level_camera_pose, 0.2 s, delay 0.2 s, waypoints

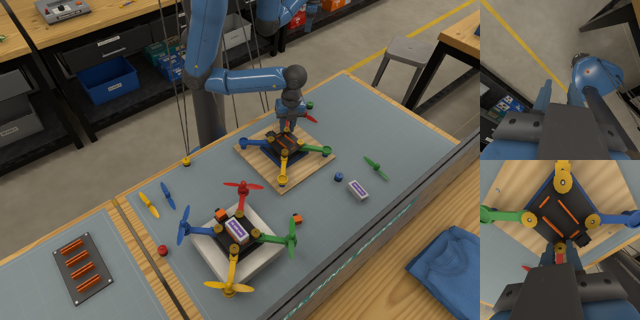R 169 837 813, 0 100 0, -100 0 -8, 24. L 326 810 1458, 0 100 0, -20 0 -98, 33. Base. Camera 1720, 0 78 62, 100 0 0
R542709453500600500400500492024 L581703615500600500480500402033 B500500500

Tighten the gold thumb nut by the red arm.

R542709453500600500429500571015 L582703615
